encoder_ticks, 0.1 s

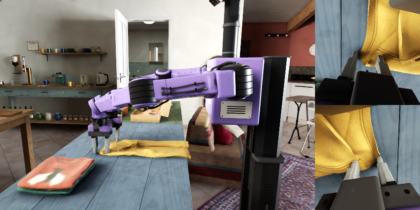R joints 90 7 66 56 -53 -83 -24, 612 -48 816, 0 0 -100, 100 7 0, 43. L joints 85 16 77 61 -61 -89 -15, 612 89 816, -1 0 -100, -100 -7 1, 44. Torso joints 732. Base. Camera 223 940 1197, 15 -97 -19, -99 -15 0
3068,2133,2804,2680,1449,1102,1773,43,3011,2227,2925,2737,1351,1034,1878,44,732,0,0,2048

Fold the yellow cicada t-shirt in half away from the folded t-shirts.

3070,2140,2798,2700,1441,1114,1781,39,3011,2237,2919,2761,1339,1047,1889,39,731,0,0,2048
